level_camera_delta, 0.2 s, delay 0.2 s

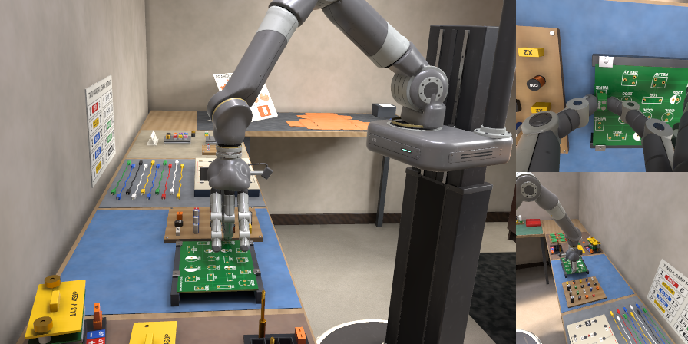R -57 465 1070, 0 100 -5, 11 -5 -99, 9, tips 0 -17 176, 30 114 166, 0 15 178, -30 114 166. Base. Camera 518, 1 29 96, 100 -3 0

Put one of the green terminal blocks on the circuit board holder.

R500507500500500500491t500504499i500500500m500493497r500500500 B500500500
